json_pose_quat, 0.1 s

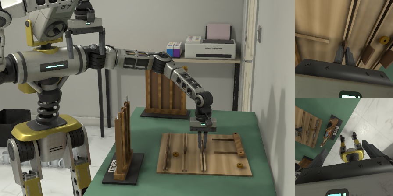R 340 31 489, 0 0 -100, 0 -100 0, 110. L 432 511 39, 0 0 -100, -66 -75 0, 10. Base. Camera 1604 -609 762, -78 55 -30, 58 81 -1
{"right": {"position": [0.340, 0.031, 0.489], "rotation": [0.001, -1.000, 0.000, 0.000], "gripper": 0.110}, "left": {"position": [0.432, 0.511, 0.039], "rotation": [0.001, 0.936, -0.352, -0.002], "gripper": 0.010}, "base": [0.000, 0.000, 0.000]}

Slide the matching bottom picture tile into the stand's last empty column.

{"left": {"rotation": [0.000, 0.936, -0.353, -0.002], "gripper": 0.008}}
